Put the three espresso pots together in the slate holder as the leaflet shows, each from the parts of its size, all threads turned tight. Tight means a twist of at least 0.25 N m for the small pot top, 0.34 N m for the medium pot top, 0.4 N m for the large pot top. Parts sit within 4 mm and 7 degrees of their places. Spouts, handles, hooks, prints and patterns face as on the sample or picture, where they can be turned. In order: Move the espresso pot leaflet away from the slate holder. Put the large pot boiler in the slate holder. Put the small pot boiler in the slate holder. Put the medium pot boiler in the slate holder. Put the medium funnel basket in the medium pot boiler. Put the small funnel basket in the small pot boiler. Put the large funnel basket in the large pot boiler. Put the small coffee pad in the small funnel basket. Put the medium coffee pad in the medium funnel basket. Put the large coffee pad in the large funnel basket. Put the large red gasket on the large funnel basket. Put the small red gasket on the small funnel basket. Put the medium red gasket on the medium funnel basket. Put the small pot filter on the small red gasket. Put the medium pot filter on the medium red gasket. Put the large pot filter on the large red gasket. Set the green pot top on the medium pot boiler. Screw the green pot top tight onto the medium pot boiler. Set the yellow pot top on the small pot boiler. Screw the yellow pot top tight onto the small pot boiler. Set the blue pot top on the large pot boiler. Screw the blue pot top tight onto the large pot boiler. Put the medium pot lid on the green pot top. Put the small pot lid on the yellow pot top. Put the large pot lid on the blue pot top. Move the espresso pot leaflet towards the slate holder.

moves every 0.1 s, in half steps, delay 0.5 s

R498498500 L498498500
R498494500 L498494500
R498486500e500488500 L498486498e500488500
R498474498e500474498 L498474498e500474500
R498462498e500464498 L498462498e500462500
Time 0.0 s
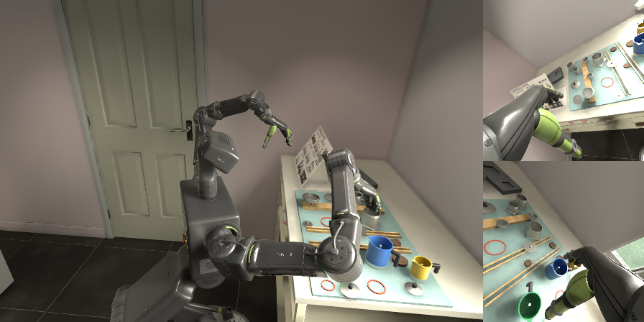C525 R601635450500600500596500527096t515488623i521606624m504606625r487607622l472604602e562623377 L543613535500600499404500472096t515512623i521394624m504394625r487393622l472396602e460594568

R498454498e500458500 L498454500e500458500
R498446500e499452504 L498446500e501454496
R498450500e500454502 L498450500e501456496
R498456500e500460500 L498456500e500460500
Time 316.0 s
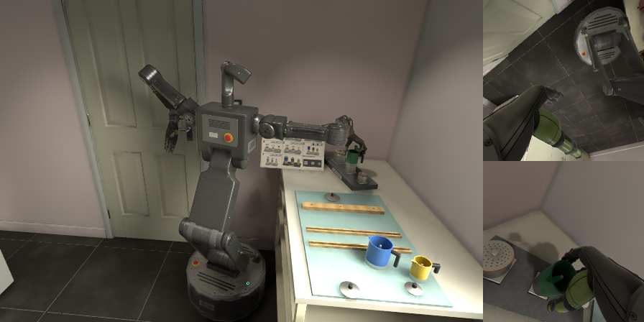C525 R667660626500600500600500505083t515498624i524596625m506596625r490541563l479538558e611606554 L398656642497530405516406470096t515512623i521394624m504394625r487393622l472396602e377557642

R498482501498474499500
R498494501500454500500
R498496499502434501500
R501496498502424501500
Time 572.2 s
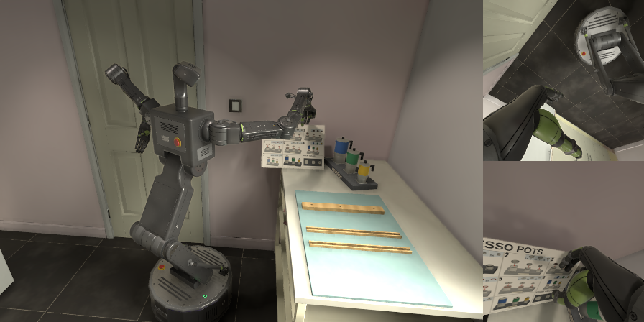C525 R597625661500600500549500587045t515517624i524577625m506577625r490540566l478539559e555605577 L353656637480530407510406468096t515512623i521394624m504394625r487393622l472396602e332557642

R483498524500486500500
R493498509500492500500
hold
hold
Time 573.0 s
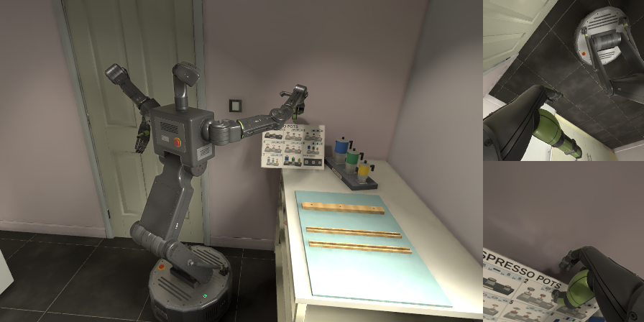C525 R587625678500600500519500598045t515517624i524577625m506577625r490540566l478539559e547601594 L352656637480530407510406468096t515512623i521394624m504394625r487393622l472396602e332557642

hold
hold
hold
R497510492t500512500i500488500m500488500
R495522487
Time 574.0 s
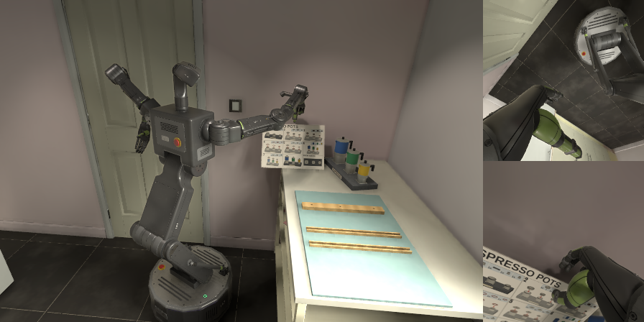C525 R587627677500600500519500598033t515522624i524570625m506571626r490540566l478539559e549604592 L352656637480530407510406468096t515512623i521394624m504394625r487393622l472396602e332557642

Rt500503500i500495500
Rr500501500
Rt500503500i500496500m500501500
Rt500503500i500495500
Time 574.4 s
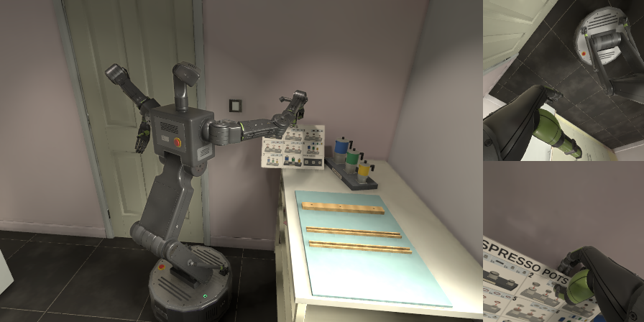C525 R587634676500600500519500598021t515529624i524565625m506565625r490540566l479539559e550608589 L353656637480530407510406468096t515512623i521394624m504394625r487393622l472396602e332557642

R498498498t500503500i500499500
Rt500503500i500501500
Rt500503501
Rt499503500
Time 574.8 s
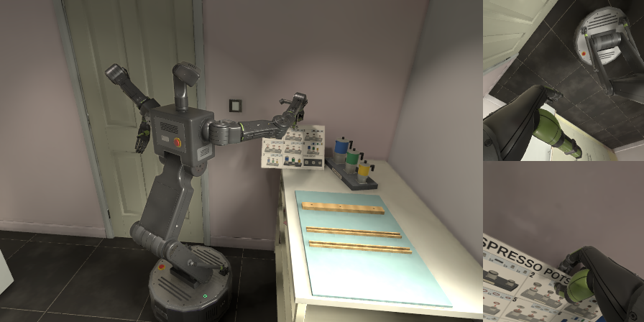C525 R587636676500600500519500598018t515531624i524560625m506569625r490540566l479539560e550608589 L353656637480530407510406468096t515512623i521394624m504394625r487393622l472396602e332557642

Rt499504500
Rt500505500
hold
R499494490500504498500t500504500
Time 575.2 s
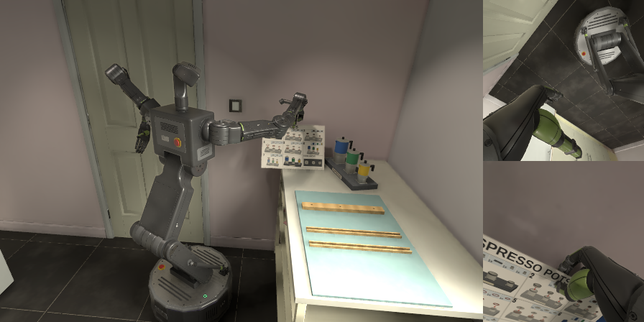C525 R587636676500600500519500598014t516535624i524559626m506569625r490540566l479539560e550608589 L353656637480530407510406468096t515512623i521394624m504394625r487393622l472396602e332557642

R498488482500508498500t500505498i499495499m500496499r500500499l500500499
R499484470500510500500t501513495i498491498m500492498r500500497l500500498
R498480462500512502500t502519491i498488496m500489496l501500497
R499478454500510500500t503518492i498488496r500500497
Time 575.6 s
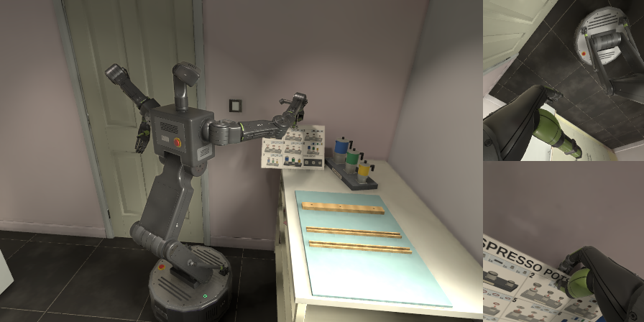C525 R587636676500600500519500598010t515539625i524560626m506569625r490540566l479539560e550608589 L352656637480530407510406468096t515512623i521394624m504394625r487393622l472396602e332557642

R497476449i498487495m500493497r500500497l501501497
R497470447500502500500t503516493r500500497
R497464445r500500497l500500498
R497462447500504500500t503517492r500500497l500500498
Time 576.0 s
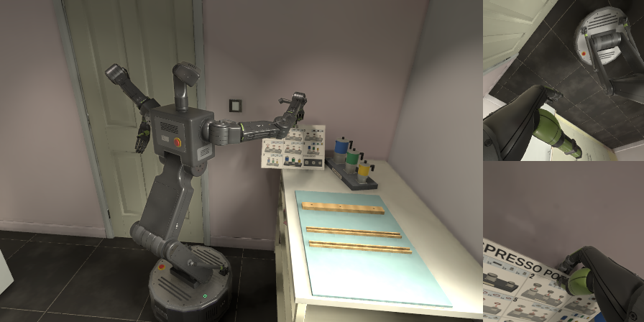C525 R587633672500600500525500597000t515545623i524558626m506563624r490540564l479539558e553609582 L352656637480530407510406468096t515512623i521394624m504394625r487393622l472396602e332557642

R499464450500508500500l500500498
R500474456500516502500r500501497l500501498
R502488462500522502500
R503498466500526500500e506498464
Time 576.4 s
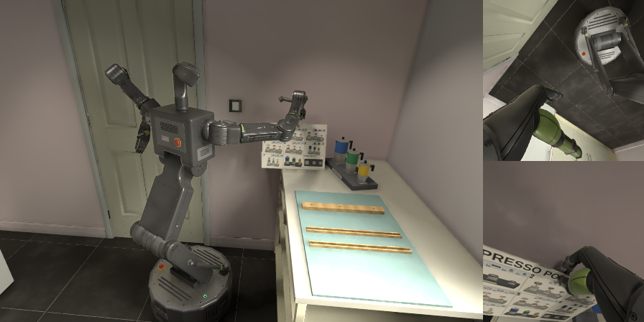C525 R586628661501600500529500596000t515546623i525556625m507562623r490540561l479540555e556609572 L353656637480530407510406468096t515512623i521394624m504394625r487393622l472396602e332557642

R504498464500528500500r499501499l500501499e504496464
R504496464500530500500e503498468
R504496464500530500500
R504496464500530500500t504517492r500502499
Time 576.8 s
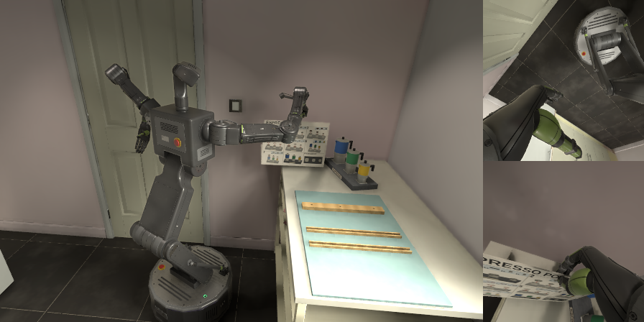C525 R586622651500600500538500593000t514546623i525555625m507562623r490541558l479540552e558608563 L353656637480530407510406468096t515512623i521394624m504394625r487393622l472396602e332557642

R504496464500530500500
R503498466500528500500
R505498468500528500500
R505496472498530500500
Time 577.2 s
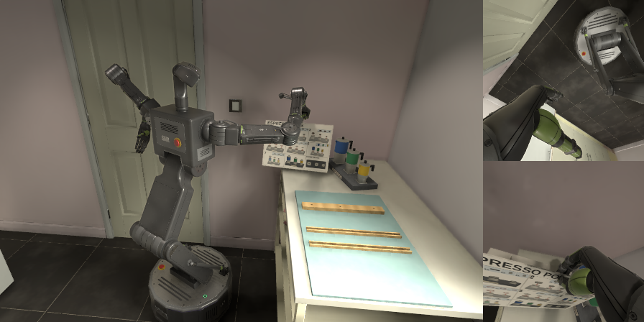C525 R588623643500600500557500582000t514546623i525556625m507562623r490542557l478541551e558608556 L353656637480530407510406468096t515512623i521394624m504394625r487393622l472396602e332557642

R504496476498530502500
R504496480500530500500
R506496482500530500500
R506496484500528500500t505517492
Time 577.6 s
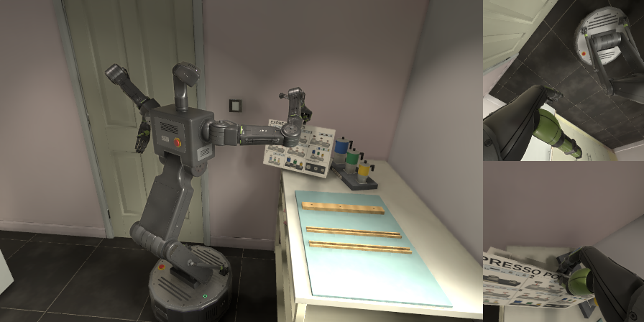C525 R589623636500600500574499567000t514546623i525556625m507562623r490543556l478542551e558608551 L353656637480530407510406468096t515512623i521394624m504394625r487393622l472396602e332557642

R505496488500528500500
R507496493500530500500
R507496495500530500500
R506498497500530500500
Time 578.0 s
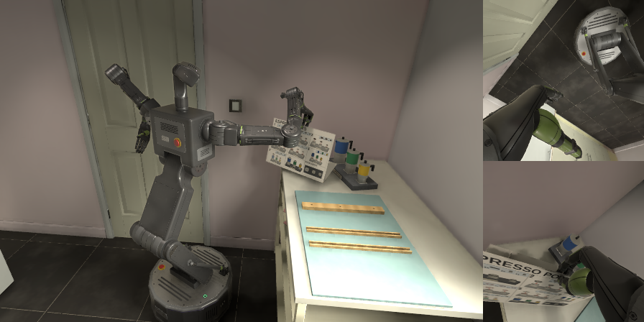C525 R590623631500600500588500548000t514546623i525556625m507562623r490543556l478542551e558607551 L353656637480530407510406468096t515512623i521394624m504394625r487393622l472396602e332557642

R506498499500530500500e500492522
R506496499500530500500
R506496499498530500500
R506498501498528500500
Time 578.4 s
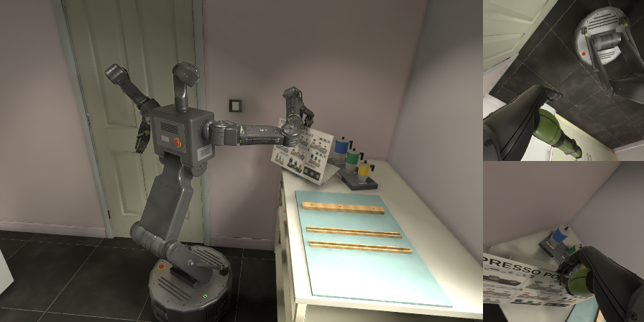C525 R592623629500600500596500527000t515546623i525556625m507562623r490543556l478542551e558607554 L353656637480530407510406468096t515512623i521394624m504394625r487393622l472396602e332557642

R506496501500528498500
R506496499500528498500
R506496499500528500500
R506496499500524500500
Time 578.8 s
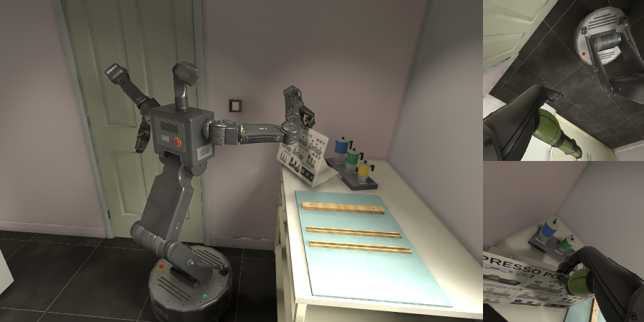C525 R594623629500600500600500504000t515546623i525556625m507562623r490543556l478542551e558606560 L353656637480530407510406468096t515512623i521394624m504394625r487393622l472396602e332557642

R504498498500520500500t506517492i497488495
R502498498500514500500e497490508
R502496498500510500500
hold
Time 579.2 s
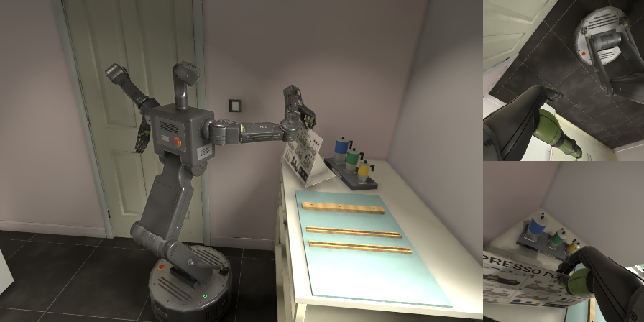C525 R596623629500600500598500483000t515546623i525556625m507562623r490543556l478542551e557605566 L353656637480530407510406468096t515512623i521394624m504394625r487393622l472396602e332557642

hold
hold
hold
hold
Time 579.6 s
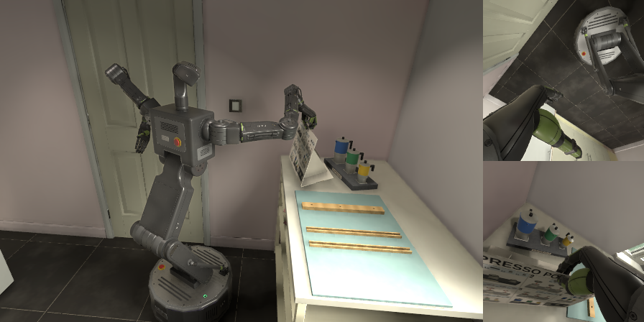C525 R597623630500600500595500469000t515546623i525556625m507562623r490543556l478542551e557603569 L353656637480530407510406468096t515512623i521394624m504394625r487393622l472396602e332557642

hold
R496498500
Re500492500
hold
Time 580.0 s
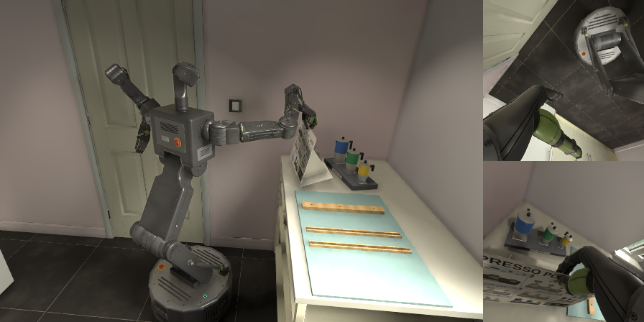C525 R597623629500600500595500468000t515546623i525556625m507562623r490543556l478542551e557603569 L353656637480530407510406468096t515512623i521394624m504394625r487393622l472396602e332557642

hold
hold
R498498498502508500500e499494506
R498500498502514500500e498484504
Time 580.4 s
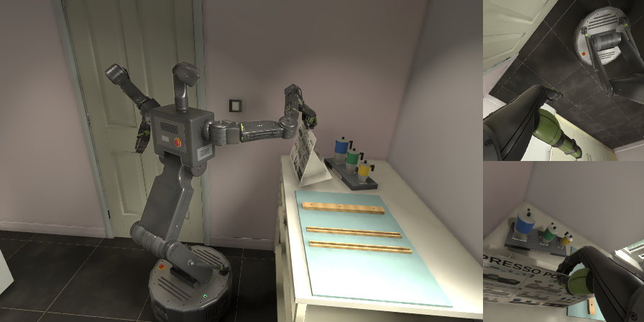C525 R597623630500600499595500468000t515546623i525556625m507562623r490543556l478542551e557603569 L353656637480530407510406468096t515512623i521394624m504394625r487393622l472396602e332557642

R498502500500516500500e496480504
R498504498500518500500e497480512
R498504498500518500500e497480512
R500504498500518500500e495480508
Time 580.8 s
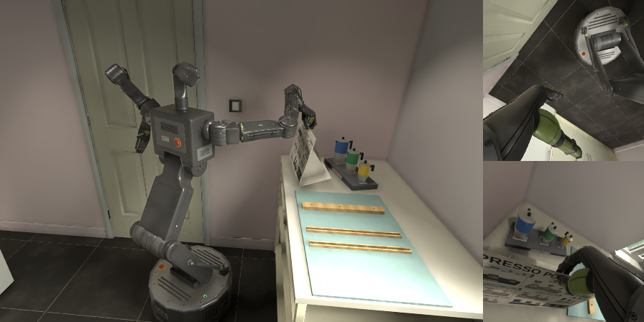C525 R597623630500600500594500467000t515546623i525555625m507562623r490543556l478542551e557602569 L353656637480530407510406468096t515512623i521394624m504394625r487393622l472396602e332557641

R502508498500516500500
R508512497500512500500
R521516496500508500500
R531518495
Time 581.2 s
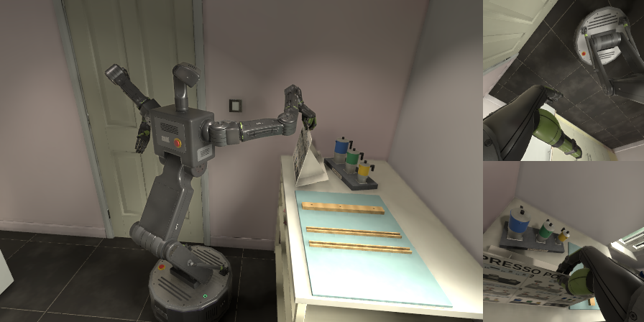C525 R596624630500600500589500455000t515546623i525556625m507562623r490543556l478542551e556598570 L353656637480530407510406468096t515512623i521394624m504394625r487393622l472396602e332557642

R541516494t506517493i496487495m499493498
R547516495
R545518496
R540518498
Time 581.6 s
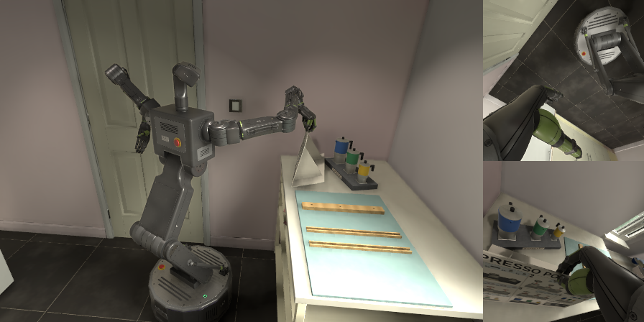C525 R598627630500600500584500446000t515546623i525556625m507562623r490543556l478542551e555597573 L353656637480530407510406468096t515512623i521394624m504394625r487393622l472396602e332557642

R538520498
R536526498
R534530499
R530530501t506511496i498490496m499493497
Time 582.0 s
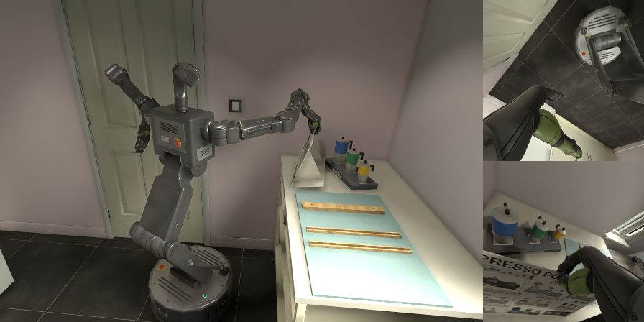C525 R608630628500600500583500445000t515546623i524556626m507562624r490543556l478542551e555598575 L353656637480530407510406468096t515512623i521394624m504394625r487393622l472396602e333557642

R518508500t502504499i499496499m500497499
R504500496t500499500i500501500m500501500
Rt500497500i500503500m500503500
R500502496t501495500i500504500m500505500
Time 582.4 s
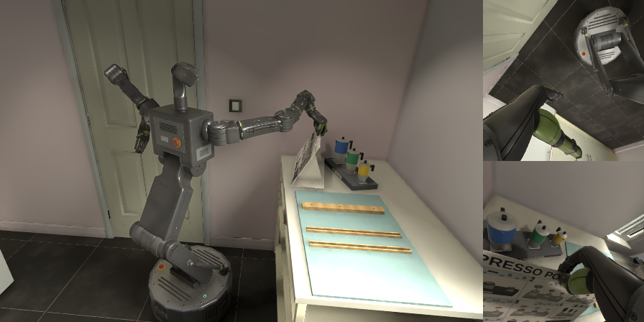C525 R615633628500600500583500445000t514547623i524556626m507563625r490543556l478542551e554600578 L352656637480530407510406468096t515512623i521394624m504394625r487393622l472396602e332557642

Rt501476500i500516499m500517499r500498503l500499502
Rt502468500i500518499m500516500r500499503l500498505
Rt501476500m500509500r500498506l500499504
Rt501491501m500498501r500499503
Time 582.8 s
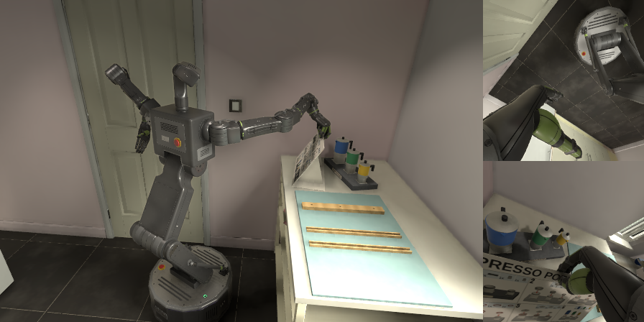C525 R618635628500600500584500445001t513545623i524558626m507565625r490543556l478542551e554600580 L352656637480530407510406468096t515512623i521394624m504394625r487393622l472396602e332557642

Rt500500501i500501500l501500502
Rm500497500r500500502
hold
Rr500500502l500500502
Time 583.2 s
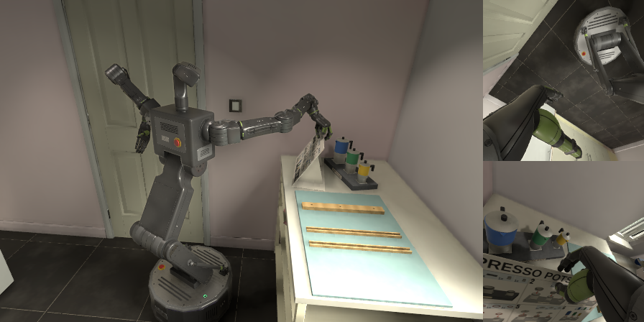C525 R619636628500600500584500445043t515520624i524574625m506580625r490542559l478540555e554600579 L353656637480530407510406468096t515512623i521394624m504394625r487393622l472396602e332557642

Rr500500502
Rr500500502
R498496498r500500502l500500501
R502488496
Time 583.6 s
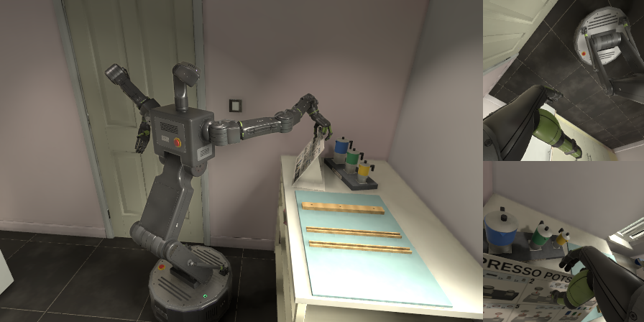C525 R618636628500600500584500445046t515516624i524577625m506577625r490541563l479540557e554600579 L353656637480530407510406468096t515512623i521394624m504394625r487393622l472396602e332557641

R507478493r500499501l501499501
R509472493
R507468493
R498462498
R492458501
R490462503
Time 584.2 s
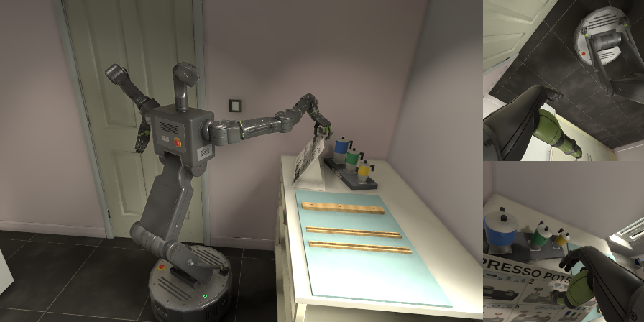C525 R619634628500600500584500445046t515516624i524577625m506577625r490541566l478540559e554599580 L353656637480530407510406468096t515512623i521394624m504394625r487393622l472396602e332557641

R489468505
R494482503
hold
R500498496
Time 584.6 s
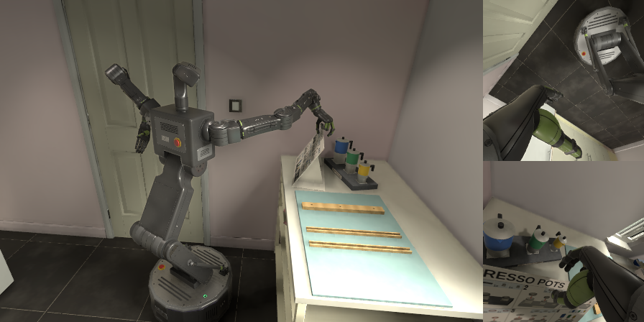C525 R620627627500600500584500445046t515516624i524577625m506577625r490540566l479539560e552595582 L353656637480530407510406468096t515512623i521394624m504394625r487393622l472396602e332557641

hold
hold
hold
hold
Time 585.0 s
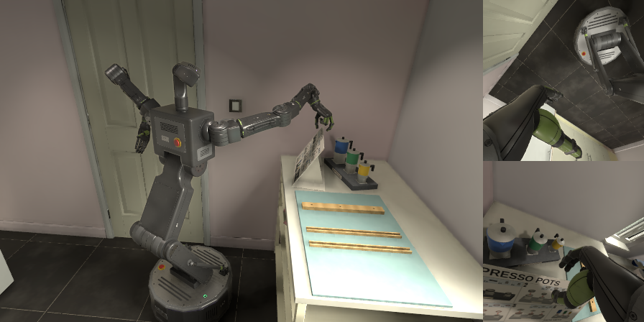C525 R618622628500600500584500445046t515516624i524577625m506577625r490540566l479539560e551593583 L352656637480530407510406468096t515512623i521394624m504394625r487393622l472396602e332557642

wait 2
R487496489t500493500i500508500m500508500e508496479
R474492477e515498453
R457490466m500506500e519504434
R444490458
R440488454500500500500
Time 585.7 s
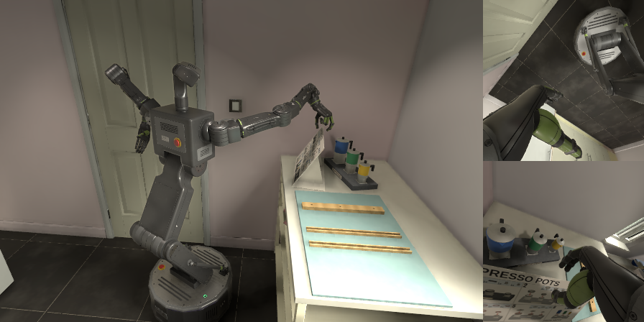C525 R618622628500600500584500445046t515516624i524577625m506577625r490540566l479539560e551593583 L353656637480530407510406468096t515512623i521394624m504394625r487393622l472396602e332557642

R442486458e507492434
R455490467e501478452
R470494479e497478468
R483496488
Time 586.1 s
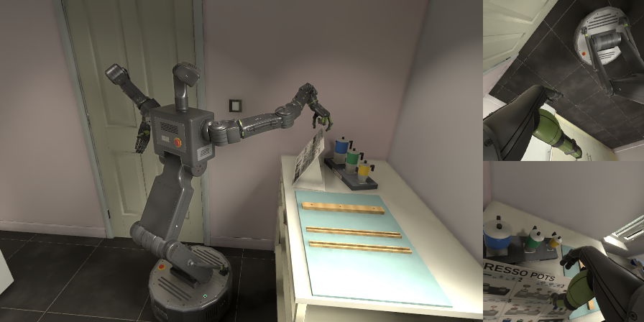C525 R612621623500600500584500445060t515510624i524584625m507584625r490540566l479539560e555594570 L353656637480530407510406468096t515512623i521394624m504394625r487393622l472396602e333557641

hold
hold
hold
hold
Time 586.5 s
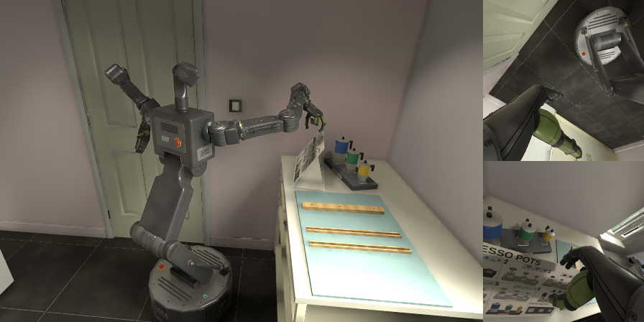C525 R601619615501600500584499445060t515510624i524585625m507584625r490540566l479539560e556591558 L353656637480530407510406468096t515512623i521394624m504394625r487393622l472396602e333557641

hold
hold
hold
hold
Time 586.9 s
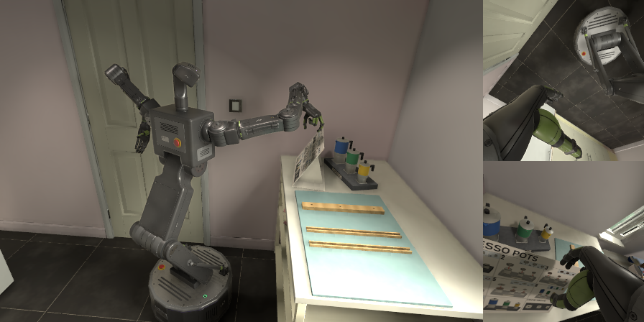C525 R600619614500600500584500445060t515510624i524585625m507584625r490540566l479539560e556591558 L353656637480530407510406468096t515512623i521394624m504394625r487393622l472396602e333557641

hold
hold
hold
hold
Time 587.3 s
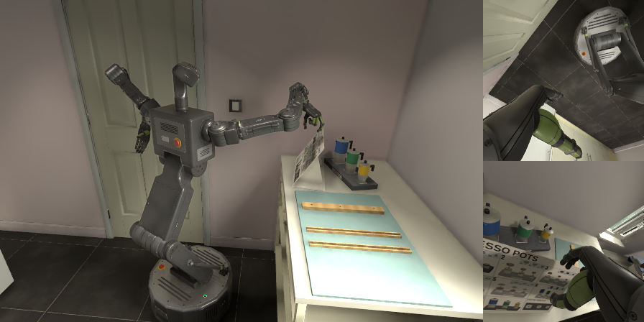C525 R600619614500600500584500445060t515510624i524585625m507584625r490540566l479539560e556591558 L353656637480530407510406468096t515512623i521394624m504394625r487393622l472396602e333557641

hold
hold
hold
hold
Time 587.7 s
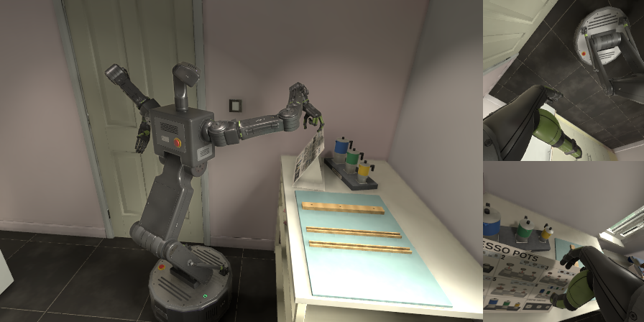C525 R600619614500600500584500445060t515510624i524585625m507584625r490540566l479539560e556591558 L353656637480530407510406468096t515512623i521394624m504394625r487393622l472396602e333557641

done
